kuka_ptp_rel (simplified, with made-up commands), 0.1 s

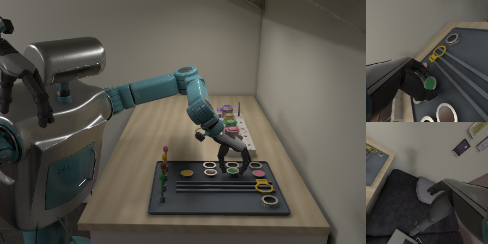R joints 169 59 -78 100 105 -115 45, 445 -314 360, 0 0 -100, 100 0 0, 96, tips 15 -12 123, 21 106 124, 4 106 125. L joints 132 45 -107 107 62 -81 90, 658 242 29, 2 1 -100, -91 -42 -2, 37, tips 15 -19 125, 24 -72 125, 6 -72 125. Torso joints 55. Base. Camera 984 -692 566, -45 82 -36, 88 48 0

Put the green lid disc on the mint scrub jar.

L: PTP_REL {A1 2.37, A2 1.32, A3 -0.16, A4 0.43, A5 1.85, A6 -0.48, A7 -1.66}
L: GRIP(35.0)
L: SET_index({index_x 0.1, index_y 0.5, index_z 1.1})
